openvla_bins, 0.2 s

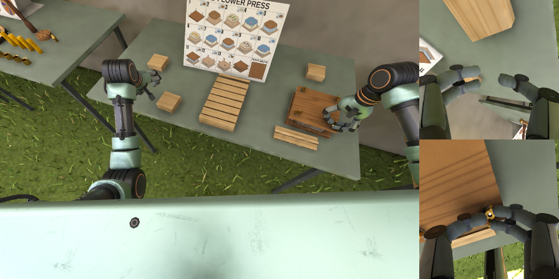R 468 -56 641, 0 44 90, 76 58 -29, 5, tips 0 -12 130, 12 13 130, -12 7 130. L -250 -221 699, -1 -15 99, -80 59 8, 24, tips 0 22 129, 12 -20 131, -12 -20 130. Base. Camera 613, 0 -45 -89

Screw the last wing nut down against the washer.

128 128 128 128 164 200 0 128 128 128 128 128 128 128 128 128 128 128 128 128 128 128 50 128 128 128 128 128 128 128 128 128 128 128 128
